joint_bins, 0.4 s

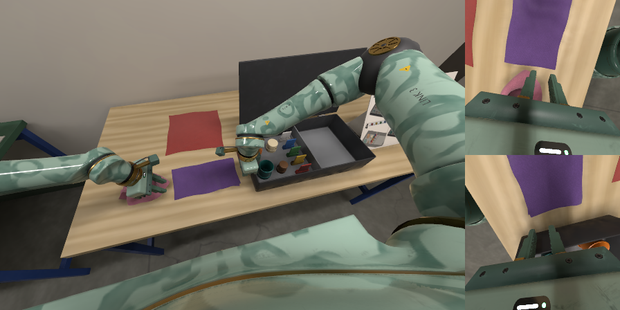R joints 99 27 -128 112 -125 65 -16, 399 -131 83, 8 -1 -100, 100 -2 8, 26. L joints 92 49 -123 112 -113 45 -39, 406 175 80, 7 -34 -94, -100 2 -9, 26. Torso joints 379. Base. Head -14 55. Camera 122 -17 605, 56 -14 -82, -24 -97 0

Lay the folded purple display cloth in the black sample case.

133 132 131 129 142 130 117 138 134 127 129 127 144 136 113 134 128 128 128 128 128 128
